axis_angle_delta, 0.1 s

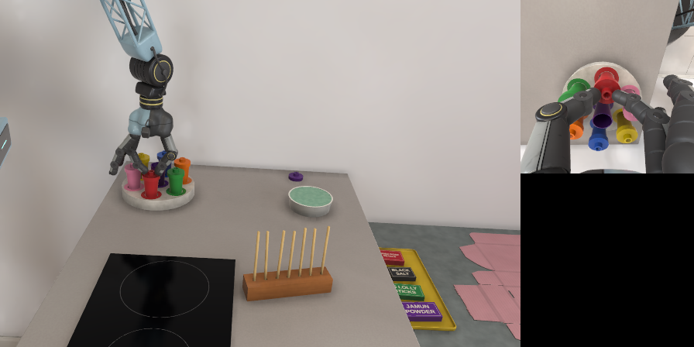R 516 207 120, -3 1 -100, -96 26 3, 17, tips 0 -22 176, 30 95 176, 0 18 177, -30 95 177. Camera 452 -1009 687, 27 86 -43, 96 -27 7

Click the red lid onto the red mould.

position: 0.0 0.0 0.1; gripper: 2.0; thumb: 0.0 -0.3 0.0; index: 0.0 0.0 0.0; middle: 0.0 0.2 0.0; ring: 0.0 0.0 0.0
